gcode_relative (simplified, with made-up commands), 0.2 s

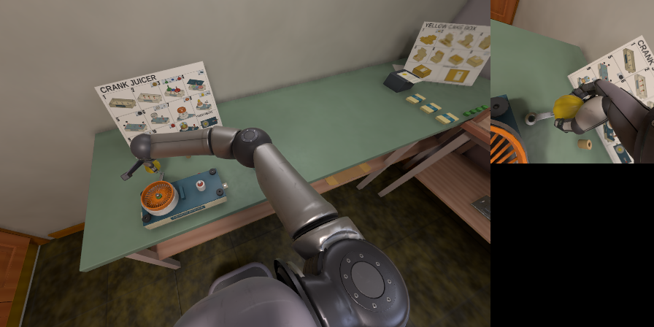R 585 158 95, 0 0 -100, 91 42 0, 44, tips 13 12 104, 17 68 105, 3 69 105, -10 63 102. Base. Head -22 55. Camera 117 -27 631, 53 -21 -82, -37 -93 0

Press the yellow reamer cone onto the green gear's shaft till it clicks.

G91 G1 X-28.1 Y-1.4 Z21.0 A0.0 B0.0 C5.0 S29.1
